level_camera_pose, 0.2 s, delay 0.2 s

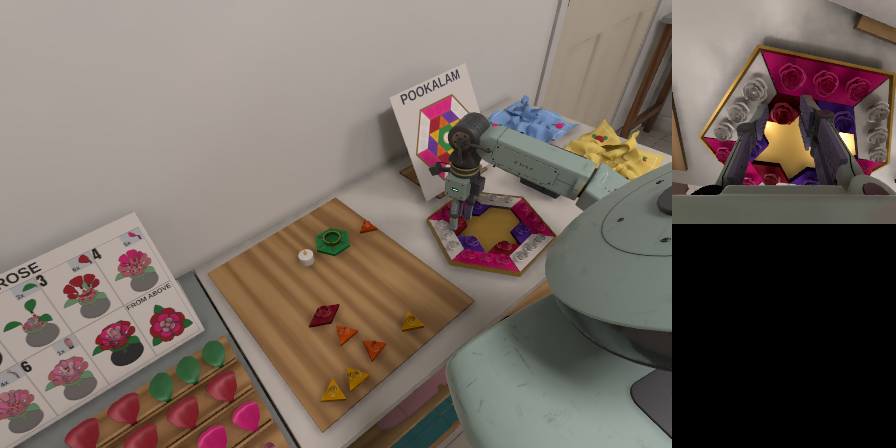R 230 726 754, 0 100 0, 63 0 78, 40. Base. Camera 761, -8 68 72, 99 12 0
R557681439500600500563500578040 B500500500

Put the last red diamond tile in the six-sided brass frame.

R554672436500600500562500578046
